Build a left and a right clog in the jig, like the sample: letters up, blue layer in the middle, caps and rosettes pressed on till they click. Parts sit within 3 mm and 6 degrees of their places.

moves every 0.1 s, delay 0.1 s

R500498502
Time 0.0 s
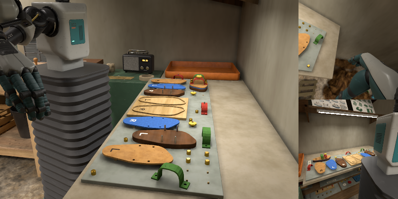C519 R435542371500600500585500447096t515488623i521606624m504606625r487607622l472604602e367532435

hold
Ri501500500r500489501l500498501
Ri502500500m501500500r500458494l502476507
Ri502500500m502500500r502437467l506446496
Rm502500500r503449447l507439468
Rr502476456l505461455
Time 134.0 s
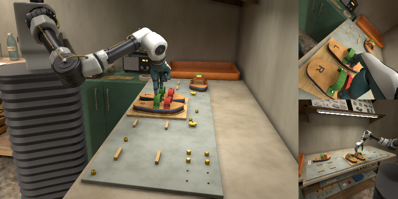C519 R509574505505600498519501598078t515501624i524593625m507593625r490541564l478539558e430544467

hold
Rr500499501
Rr500499501
Rm500499500
Rt500497501i498504501m499486497
Rt500492500i495508500m498467484
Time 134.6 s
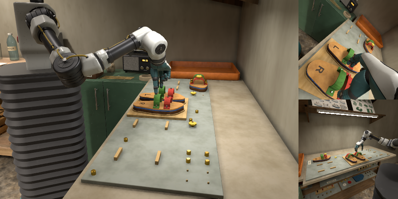C519 R509573505505600498519501598077t515500625i523594625m506589625r490540566l479539559e430544467

Rt500489499i493511499m499455461
Rt500491498i494508498m500468457
Rm501485471
hold
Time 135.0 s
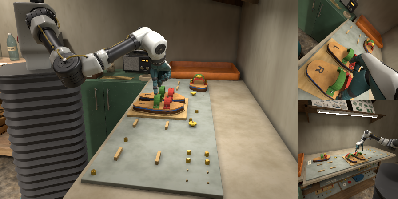C519 R509573505505600498519501598071t515489623i516605624m505545584r490540566l479539559e430544467

Rm501499494
hold
R500498501500501500500t500508502i499492502m500500496
R506499500500506500500t500517502i499482502
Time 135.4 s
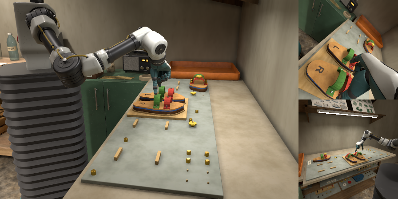C519 R509573505505600498519501598072t515488623i516605624m506544575r490540566l479539559e430544467

R515500500500511500500t500516501
R522501500500516501500t500511500i500489500
R525501500500519501500t500509499i500490499
R526502499500520501500t500512500i500489500
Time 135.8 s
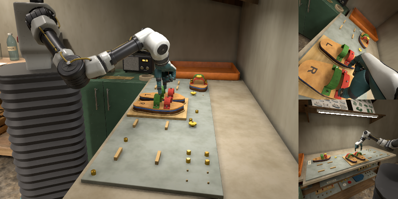C519 R516574505503600498535501594045t515506625i515587626m506544574r490540566l479539559e432547471

R526503499500520500500t500512500i500488500
R526503499500520500500t500511500i500488500
R526504499500520500500t500509500i500495500
R526505499501520500500t500508500i500494500
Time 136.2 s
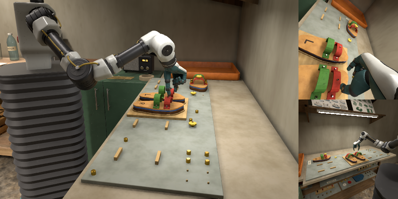C519 R526576504501600498559501581024t515519624i515572625m506543574r490540566l479539559e437551479

R526507499501520500500t500502499i500494499
R526508499500520500500t502515496i503479495m500500498r500500498l500501498
R526509499500520500500t501505499i501494499m501500500r499500500l500501500
R526510499500520499500t501517496i502486496m500500498r500500498l500500499
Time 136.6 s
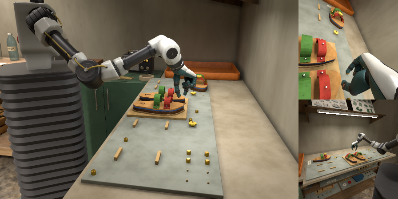C519 R537579503500600499578501562006t516530623i517559623m506543573r490540565l479539558e442553489

R525512499500520499500t499494502i498510503m500500501r500500501l500500501
R525517499500520499500
R525522499500519500500m500500502
R521523499500517500500
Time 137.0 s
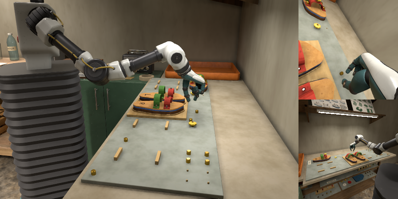C519 R547586502500600500592501540011t515528624i515565625m506543574r490540566l479539559e448553498

R516519500500513499500
R508511500500508499500
hold
hold
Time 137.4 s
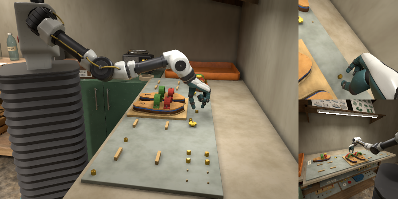C519 R553593502499600500597501525014t515526624i515567626m506544574r490540566l479539559e452552506

hold
R497503504
R496508507
R496513507
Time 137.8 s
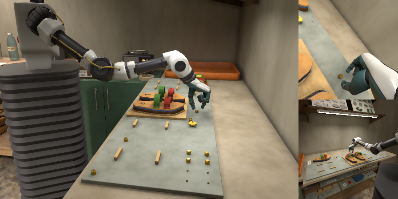C519 R553594503500600500597500525015t515526624i515567626m506544574r490540566l479539559e451552506

R497512504
R498508502
hold
hold
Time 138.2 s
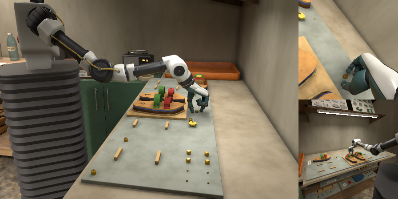C519 R553598504500600500597500525014t515526624i515566626m506544574r490540566l479539559e450554508

Rt500505500i500495500
hold
R498499500499500500500t500505500i501494500
Rt500504500i501492499
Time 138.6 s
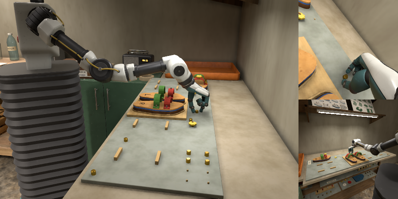C519 R553598504500600500597500525009t515530624i515564626m506543574r490540566l479539559e451554508

Rt500504500i501492499
R497500500t500504500i501492499
Rt500504500i501494500
Rt500503499i501494498m500500499
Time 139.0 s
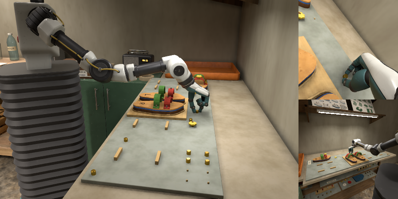C519 R553598504501600500597500525004t515533625i516559626m506543574r490540566l479539559e450554508

Rt501508497i502490496m500500497r500500498l500500498
Rt501512495i502486494r500500497
R497499500m500500497l501500497
R497494500t501512496m500500497r500500497
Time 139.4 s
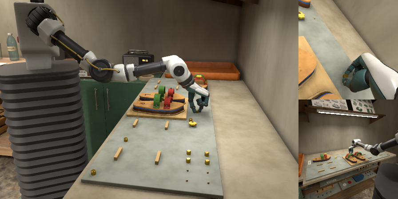C519 R553598504500600500597500525001t515534624i516558625m506544572r490540564l478539557e450554508

R498488500m500500497r500500497l501501498
R499484501m500500497l501501498
R499483501m500500497r500500497l500500498
Rm500500497l500500498
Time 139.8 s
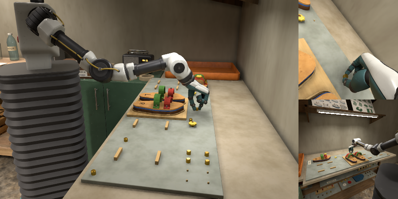C519 R552595504500600500597500525002t515534624i516557625m506544568r490540561l479540555e450554507

R499493500
Rm500500497r500501498l500501498
hold
R498498501
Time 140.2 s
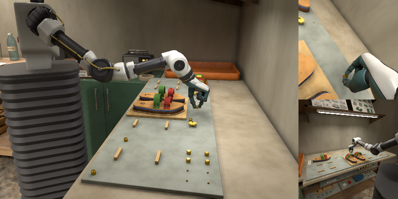C519 R553593504500600500597500525002t515534624i516557625m507544565r490541558l479541552e451554507

R496496505500501500500t502512497m500501498r499501499l500501499
R491492511500503500500
R485486522500506500500
R479480531500510500500i502488496r500501499
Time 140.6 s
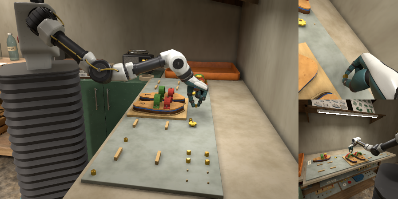C519 R551591506500600500598500522002t515534624i516557625m507545563r490542557l478542551e450555507

R475476538500512500500
R473474542500513500500
R472474544500514500500
R471474544500514500500
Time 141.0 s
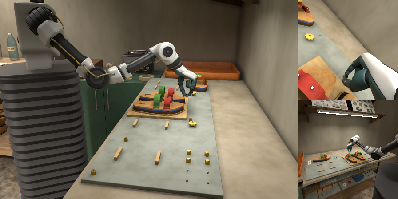C519 R542583521500600500600500506002t515534624i516557625m507545563r490542556l478542551e444563513

R471479544500514500500
R472487544500514501500
R476496538500512501500
R482503528500508501500
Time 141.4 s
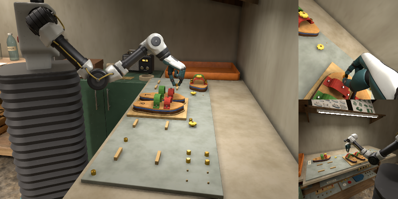C519 R532577538500600500599500487002t515534624i516557625m507545563r490542556l478542551e440568530

R489505516500504500500t503513496r500501499
R495503506500502500500
R498499502
hold
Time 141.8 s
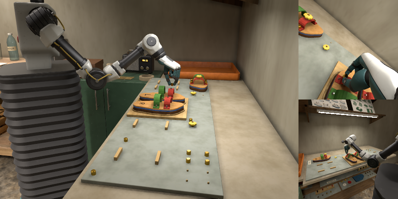C519 R528578544500600500598500481002t516534624i516557625m507545563r490543556l478542551e436570538

hold
hold
R498506502
R498513502
R498517502
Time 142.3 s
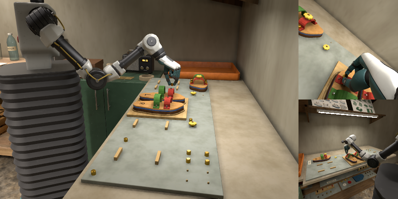C519 R528579544500600500598500481002t516534624i516557625m507545563r490543556l478542551e436570539

R499514501
R499510501
R499508501
hold
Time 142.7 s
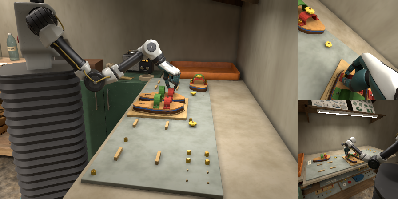C519 R528585544500600500598500481002t516534624i516557625m507545563r490543556l478542551e433572538

hold
hold
R499499500t501510497i501491497
Rt500503499i500497499
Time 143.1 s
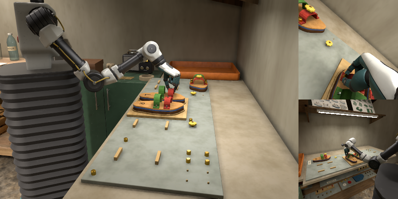C519 R528587544500600500598500481002t516534624i516557625m507545563r490543556l478542551e433573538

Rt500499500i500501500
R499496501t500497500i499503500
R499491501t500495500i499505500
R499485501t500491500i499510500m500499505r500498504l501498502
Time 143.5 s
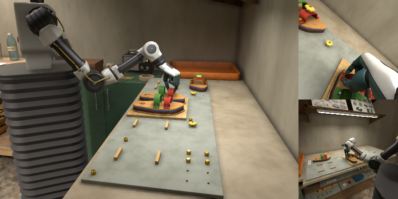C519 R528587544500600500598500481005t515532624i516559626m507545563r490543556l478542551e433573538

R499482501t500494500i500507500m500499504l500499503
R498483500t500497500i500504500m500499508r500498507l501498506
R499488500m500500504l500499505
Rm500501504r500500504l500500502
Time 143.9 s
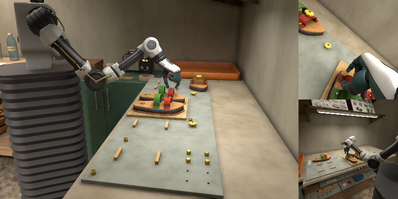C519 R528581544500600500598500481016t515525624i515568626m507544568r490541560l478540554e435571539

R499497501m500500502r500500502l500500502
Rm499500502r500500502
Rm499500502r500500502l501499502
R499495498m500500502
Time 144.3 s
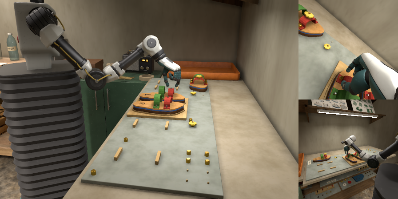C519 R528580544500600500598500481015t515526624i515568626m506544572r490540565l478539558e435571539

R500488495500499500500m500500502
R503484483500496500500
R507487468500493500500
R510495455500491500500
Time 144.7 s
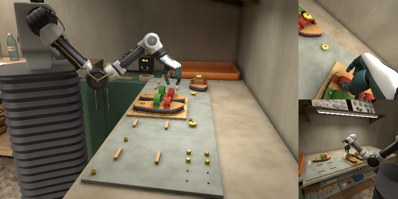C519 R529577540500600500599500485015t515526624i515568626m506544574r490541566l479539559e437570536

R511503449500491500500
R511508448500490500500
R511511448500490500500
R511512449500490500500
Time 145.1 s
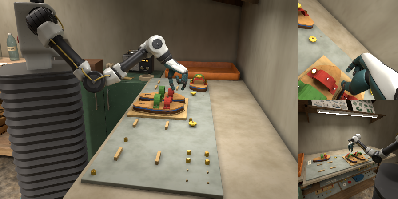C519 R534579520499600500600501497015t515526624i515568626m506544574r490541566l479539559e439568515

R511513449500490499500
R511513449500490499500
R511515449500490499500
R511516452500490500500
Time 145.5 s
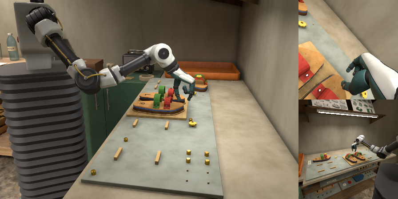C519 R538584500500600500599500511015t515526624i515568626m506544574r490541566l479539559e438562496

R510517454500491500500
R509515461500493499500
R506511471500495499500
R503505483500496499500
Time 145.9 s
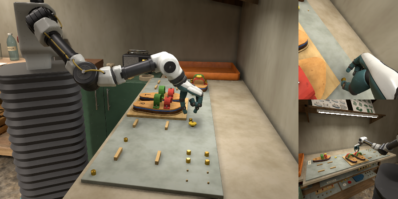C519 R542592483500600500597500522015t515526624i515568626m506544574r490541566l479539559e440555487

R500501493
hold
hold
R497503504
R496509507
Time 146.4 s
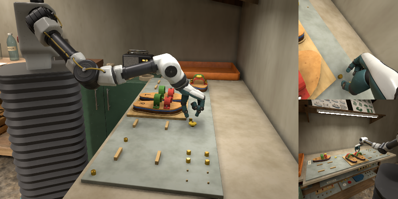C519 R543593480500600500597500525015t515526624i515568626m506544574r490541566l479539559e441553486

R496513507
R497512504
R498508502
hold
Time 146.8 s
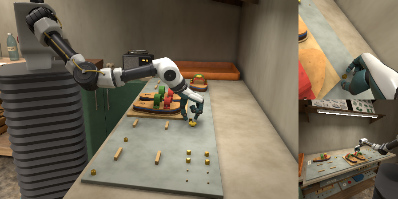C519 R542597481500600500597500525015t515526624i515568626m506544574r490541566l479539559e440555487

hold
Rt500505500i500495500
hold
Rt500505500i500494500
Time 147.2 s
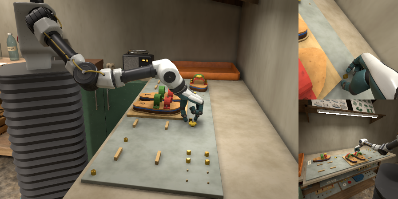C519 R542598481501600500597499525015t515526624i515567626m506544574r490541566l479539559e440555488

Rt500504500i501493500
Rt500504500i501492499
Rt500504500i501491499
Rt500504500i501491499
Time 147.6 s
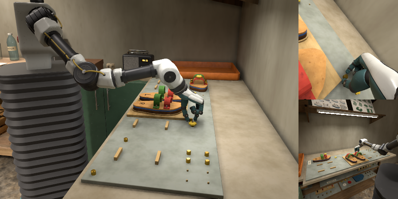C519 R542598482501600500597499525007t515532624i515563627m506544574r490541566l479539559e440555488

Rt500504500i501492499
Rt500501500i501494499
Rt500505498i502490497m500500499
Rt501510497i503486495m500500497r500500497l500500498
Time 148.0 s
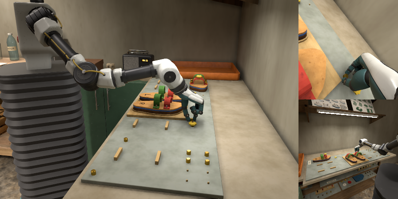C519 R542598482501600500597499525003t515534625i515560627m506544574r490541566l479539559e440555488

Rt501513496i503483494l501500497
R497500500m500500497r500500497
R497495500t502513496m500500497r500500497l501501497
R497490500m500500497r500500497
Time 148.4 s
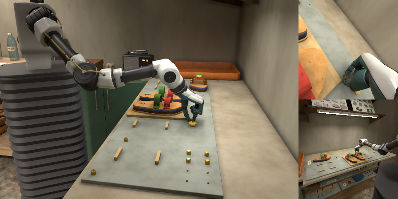C519 R542598482501600500597499525001t515535624i516558626m506544571r490540563l479539557e440555488

R498484500m500500497l500500498
R498484501m500500497r500500497l500500498
R498488501
Rm500500497r500501497l500501498
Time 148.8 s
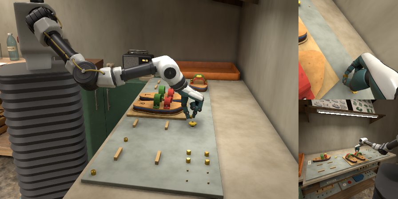C519 R542594481500600500597500525001t515535624i516558626m506544567r490540560l479539554e440554487

hold
Ri502486495m500500497l500501499
Rm500501498r499501499l500501499
R497495505500501500500
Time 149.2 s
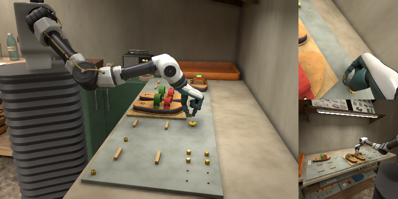C519 R542593481500600500597500525001t515535624i516558626m506544564r491541557l479541552e440554486

R494490512500503500500
R490484523500505500500t503513495r500501499
R485479534500507500500
R481476542500508500500
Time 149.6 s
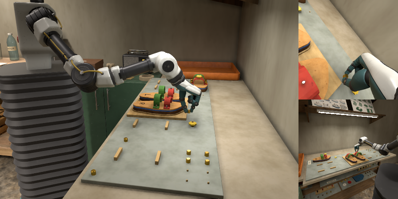C519 R540589487500600500598500520002t516535624i516558626m506545563r490542556l478541551e438556486

R479475547500509500500
R479475549500509501500
R479478551500510501500
R479481552500510500500
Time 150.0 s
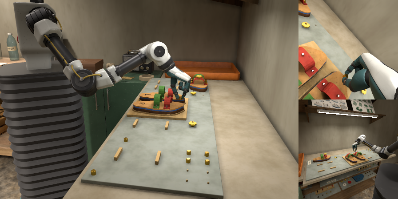C519 R533581505500600500600500508002t516535624i516558626m506545563r490542556l478541551e435563492

R477484553500510500500
R477487553500510501500
R477489553500510501500
R478492552500510501500
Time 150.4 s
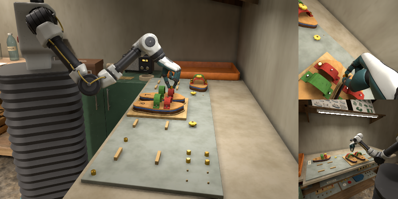C519 R525575526500600500600500494002t516535624i516558626m506545563r490543556l478541551e435571512

R478496551499510500500
R483502541499508500500
R488510526
R494512512500502500500
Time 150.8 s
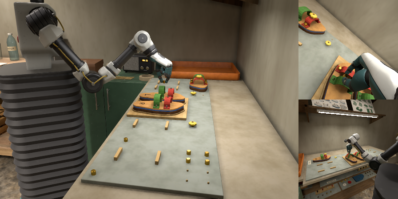C519 R518575544500600500598500482002t516535624i516558626m506545563r490543556l478541551e431574538

hold
R499501501
hold
hold
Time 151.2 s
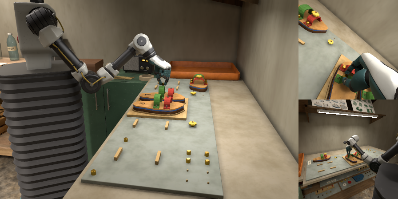C519 R517578545500600500598500481002t516535624i516558626m506545563r490543556l478541551e428575541

hold
R499506501
R499513502
R498517502
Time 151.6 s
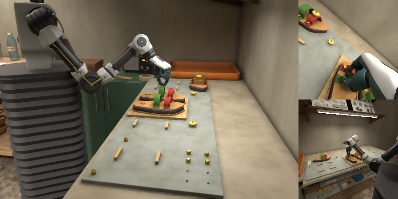C519 R517580546500600500598500481002t516535624i516558626m506545563r490543556l478541551e428575541

R498513502
R498510501
R499508501
R499505501
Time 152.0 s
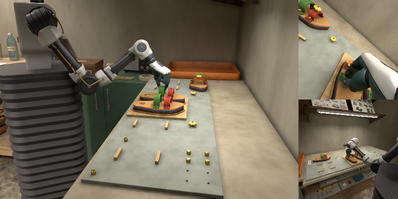C519 R517585546500600500598500481002t516535624i516558626m506545563r490543556l478541551e425577541

hold
hold
hold
Rt502510497i501489496
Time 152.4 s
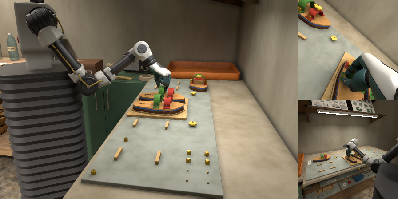C519 R517587546500600500598500481002t516535624i516558626m506545563r490543556l478541551e424577541

R499499500t500503499i500496499
R499498500t500499500i500501500
R499497500t500497500i501503500
R499490501t500495500i500505500
